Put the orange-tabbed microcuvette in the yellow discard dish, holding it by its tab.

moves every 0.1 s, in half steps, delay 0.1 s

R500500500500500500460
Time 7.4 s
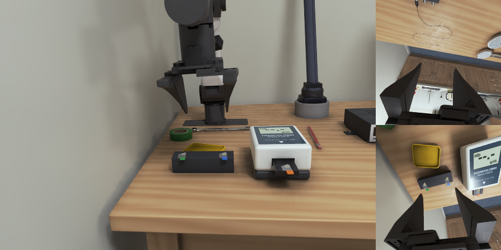C515 R508530388500600499599499485075 L658488387492587452599500484075

R507502491496500502460
R516504477492498503460
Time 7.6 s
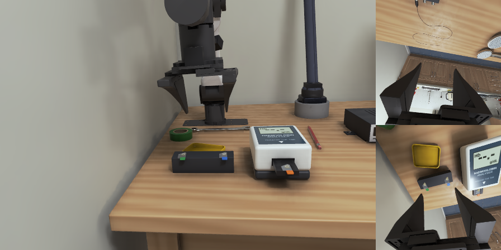C515 R508530388500600499599499485073 L658488387492587452599500484075

R532510455483498507475
R549514428475498508500
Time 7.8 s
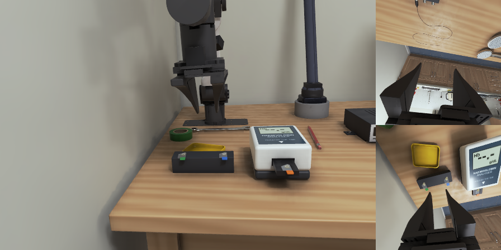C515 R509530387500600498599500486026 L658488387492587452599500484075

R563518405467500509500
R576518388459500508500
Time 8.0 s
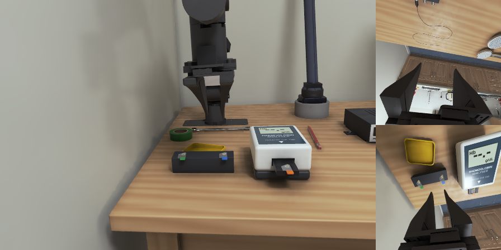C515 R513531383498600494599501488026 L658488387492587452599500484075

R585520379457502508500
R590522376455502506500
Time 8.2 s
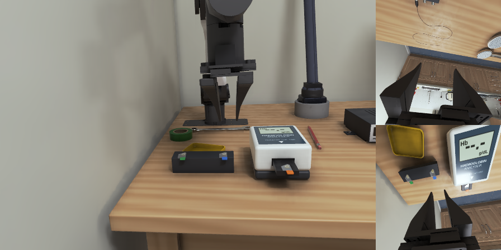C515 R519532376497599486599502490026 L658488387492587452599500484075

R587530381461504505500
R580536399468504501500
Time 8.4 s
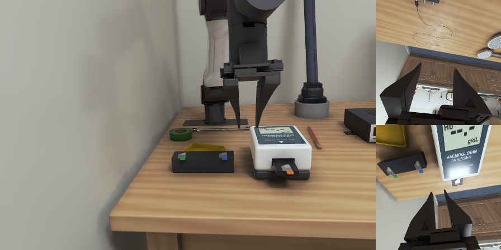C515 R526534368495597477600503491026 L658488387492587452599500484075

R562540419
R541542442486506501500
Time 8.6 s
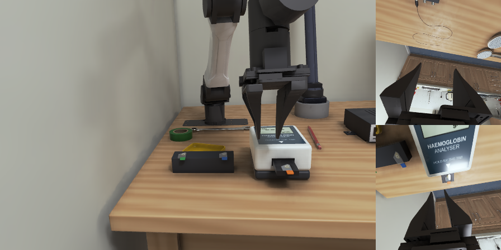C515 R530536363495596472600503491026 L658488387492587452599500484075

R524536458492506501500
R511526471496504502500
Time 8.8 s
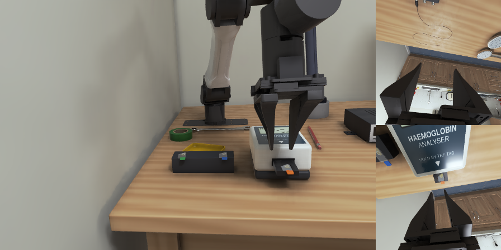C515 R535540358495595468600502491026 L658488387492587452599500484075

R504516480
hold
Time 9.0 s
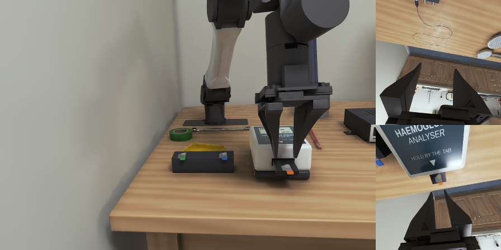C515 R536542357495595468599502490026 L658488387492587452599500484075

R501504492
hold
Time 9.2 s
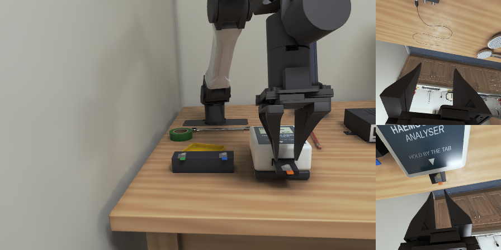C515 R536542356495595468599502490026 L658488387492587452599500484075

hold
R503508494500502500500
R507516495
R509526495504500502500
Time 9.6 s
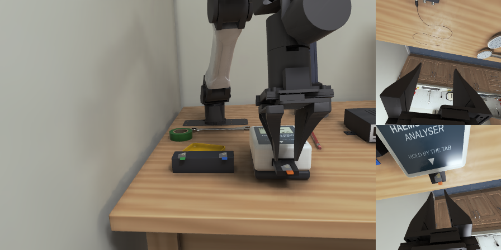C515 R536543356495595468599502490026 L658488387492587452599500484075

R511530495504500502500
R509532495504500502500
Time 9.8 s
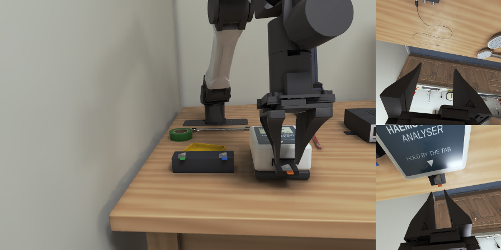C515 R537544356495595469600503490026 L658488387492587452599500484075

R505528494504502502500
R503520494
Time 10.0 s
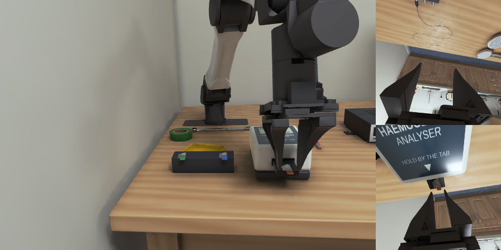C515 R538547356494596471600503491026 L658488387492587452599500484075

R501516494502502500500
R501510494
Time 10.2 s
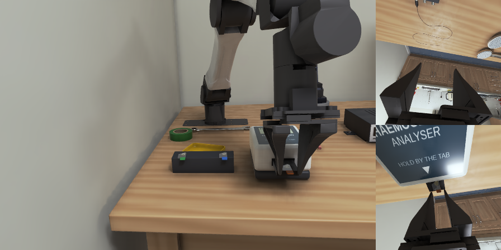C515 R538549356494596472600504491026 L658488387492587452599500484075

hold
R502504496
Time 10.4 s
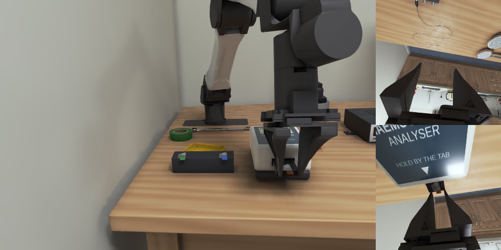C515 R538549355494596472600504491026 L658488387492587452599500484075

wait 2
R502502498500502500482
hold
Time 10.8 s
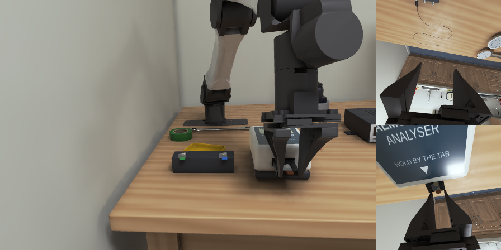C515 R538549355494596472600504491026 L658488387492587452599500484075

hold
hold
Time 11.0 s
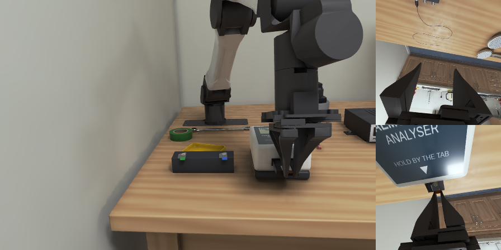C515 R538549355494596472600504491009 L658488387492587452599500484075

hold
R500504500
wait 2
R502496498
R502488498498502500500
R500472500494502501500
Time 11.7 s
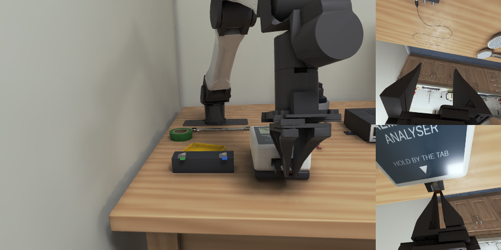C515 R538549355494596472600504491009 L658488387492587452599500484075

R496456504490502501500
R487430515484502503500
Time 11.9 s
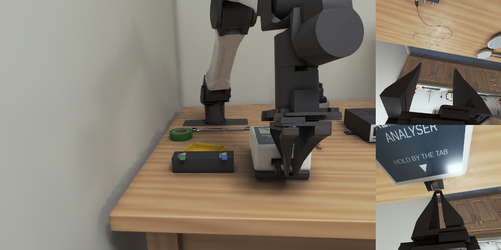C515 R538549355494596472600504491009 L658488387492587452599500484075

R476412526480504504500
R460412547478510504500
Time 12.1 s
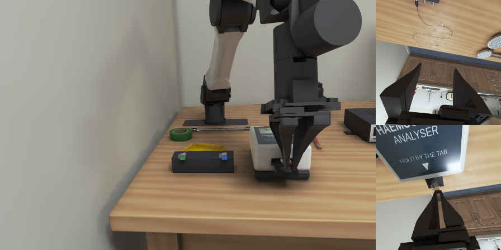C515 R538544356494595469600504491009 L658488387492587452599500484075

R442424567480514504500
R426446584486520503500
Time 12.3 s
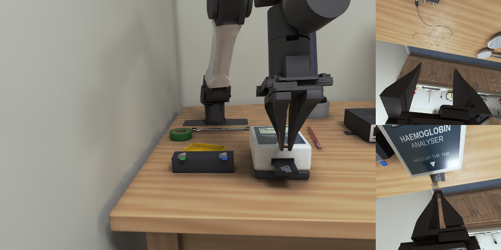C515 R536537359493593465599504490009 L658488387492587452599500484075

R417466595490526503500
R416484601492530501500
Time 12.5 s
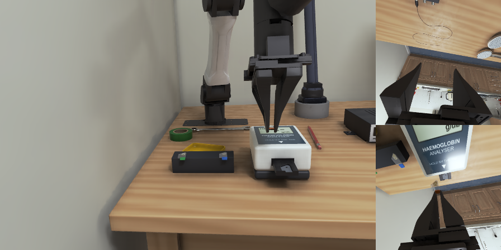C515 R532533364491592462599504487009 L658488387492587452599500484075

R418500605494532501500
R420516607494530499500
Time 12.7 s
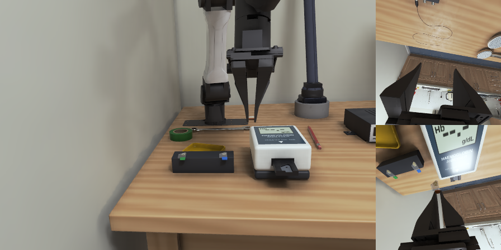C515 R524531375488592462598505479009 L658488387492587452599500484075

R422530605494530499500
R425548600494524499500
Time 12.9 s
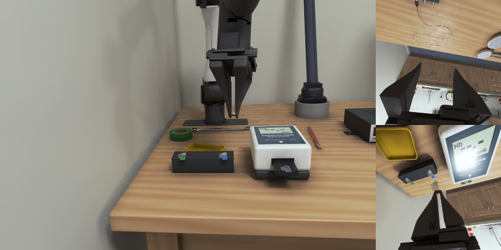C515 R518531384485592463596505472009 L658488387492587452599500484075

R430562588494520499500
R446574561
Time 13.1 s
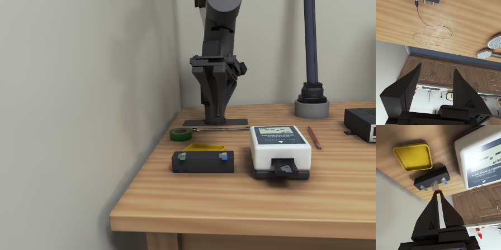C515 R514534391483592464594505467009 L658488387492587452599500484075

R465576535
R481568506
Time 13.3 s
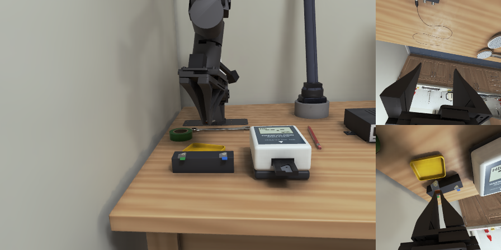C515 R507540402480592467591505459009 L658488387492587452599500484075

R491552487
R496534478
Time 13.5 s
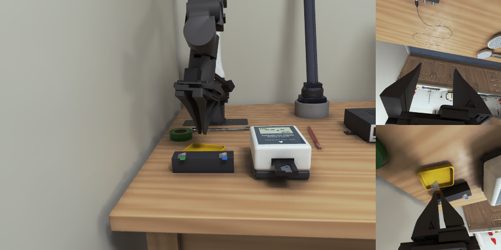C515 R506547406480593468591506458009 L658488387492587452599500484075

R498522476488498501500
hold
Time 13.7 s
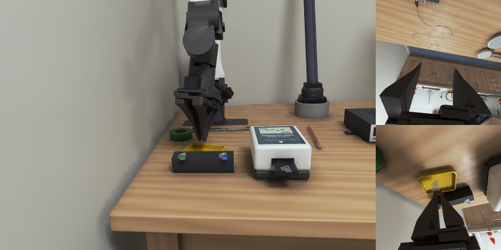C515 R505550405480592467591505459009 L658488387492587452599500484075

hold
hold
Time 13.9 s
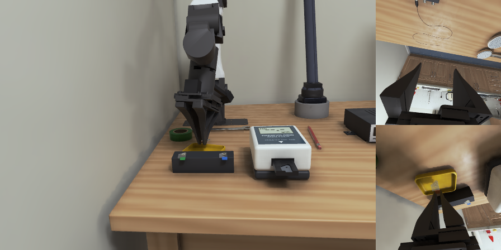C515 R505552404480591465591504459009 L658488387492587452599500484075

hold
R501508490
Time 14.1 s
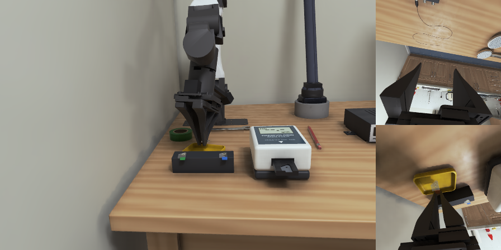C515 R505552404480591464591504459009 L658488387492587452599500484075

R501516488
R501522488
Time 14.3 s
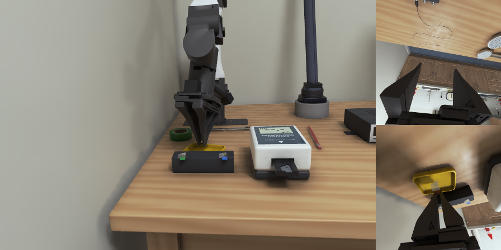C515 R505552403480591464591504459009 L658488387492587452599500484075

R501522488
R501520488
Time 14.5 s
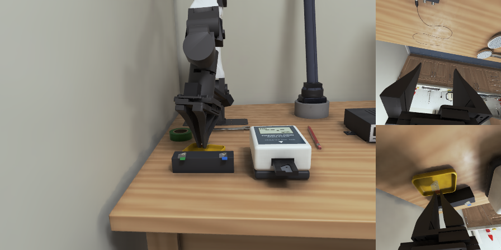C515 R505553403480591464591504459009 L658488387492587452599500484075

R501516488
hold
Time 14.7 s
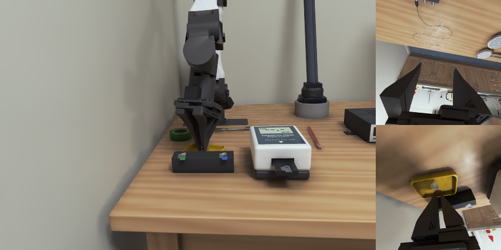C515 R505555403480591464591504459009 L658488387492587452599500484075

hold
hold
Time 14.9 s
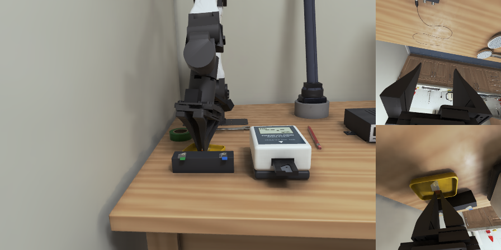C515 R505556402480591464591504460009 L658488387492587452599500484075

hold
R501502494498500500515
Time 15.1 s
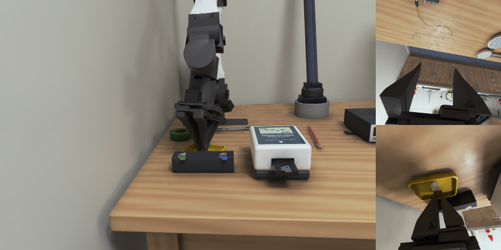C515 R505556402480591464591504460009 L658488387492587452599500484075

hold
hold
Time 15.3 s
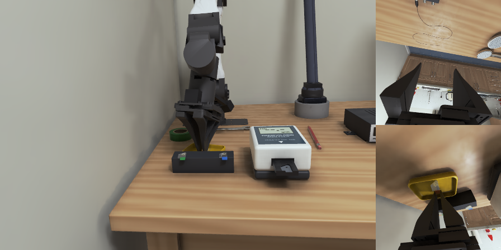C515 R505556402480591463591504460018 L658488387492587452599500484075

hold
R500498496
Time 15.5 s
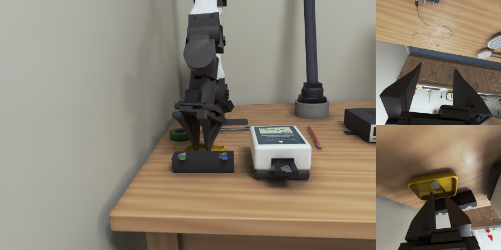C515 R505556402480591463591504460024 L658488387492587452599500484075

R502488498
R504472502
R505444509
R509420517
